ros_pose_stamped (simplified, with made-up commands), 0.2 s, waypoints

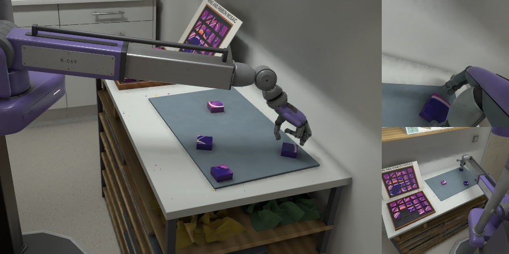R 891 260 62, 0 0 -100, 100 3 0, 60, tips 15 10 122, 24 85 123, 6 85 123, -8 31 78, -18 32 70. Base. Camera 893 -1068 827, -21 84 -50, 96 27 5
pose: {position: {x: 0.8913, y: 0.2601, z: 0.0616}, orientation: {x: -0.696, y: -0.718, z: 0.001, w: 0.002}}
gripper: {position: 0.0596}
thumb: {thumb_x: 0.0153, thumb_y: 0.0102, thumb_z: 0.1220}
index: {index_x: 0.0239, index_y: 0.0848, index_z: 0.1231}
middle: {middle_x: 0.0062, middle_y: 0.0849, middle_z: 0.1232}
ring: {ring_x: -0.0085, ring_y: 0.0311, ring_z: 0.0783}
little: {little_x: -0.0183, little_y: 0.0324, little_z: 0.0701}
base: {forward: 0.0000, left: 0.0000, turn_left: 0.000}

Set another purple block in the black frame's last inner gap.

pose: {position: {x: 0.8990, y: 0.2542, z: 0.0531}, orientation: {x: -0.699, y: -0.715, z: 0.000, w: -0.002}}
gripper: {position: 0.0595}
thumb: {thumb_x: 0.0154, thumb_y: 0.0100, thumb_z: 0.1220}
index: {index_x: 0.0238, index_y: 0.0850, index_z: 0.1231}
middle: {middle_x: 0.0062, middle_y: 0.0851, middle_z: 0.1232}
ring: {ring_x: -0.0085, ring_y: 0.0311, ring_z: 0.0773}
little: {little_x: -0.0179, little_y: 0.0322, little_z: 0.0700}
